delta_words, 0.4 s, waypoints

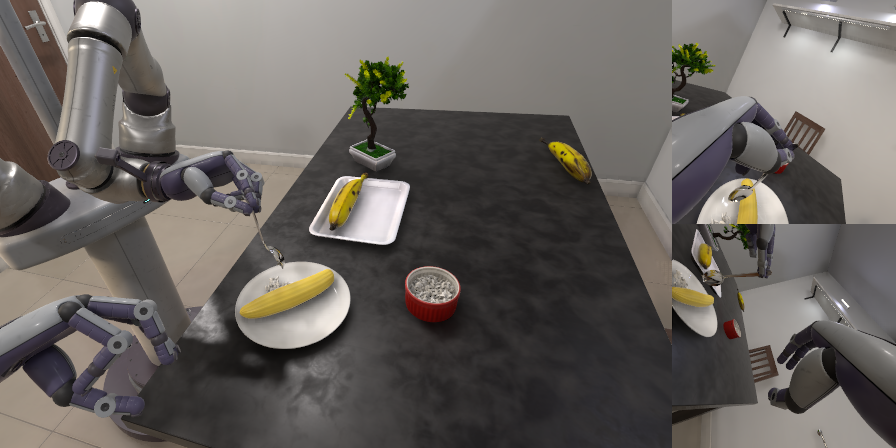R -211 338 221, 80 58 -17, 53 -54 65, 41, tips 16 23 136, 25 80 138, 6 80 138, -11 31 88. L -150 307 477, 69 30 -65, -72 29 -63, 0, tips 16 -45 136, 23 -57 138, 5 -58 137, -11 -28 70. Camera 523, -4 59 80, 100 6 0

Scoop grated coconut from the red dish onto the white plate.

R right 0 tipaway 0 close 1t500499500i500499500r500500500 L right 73 up 27 away 19 tipnear 11 ccw 4 tipleft 4t504471486i498522489m500513493r500500500
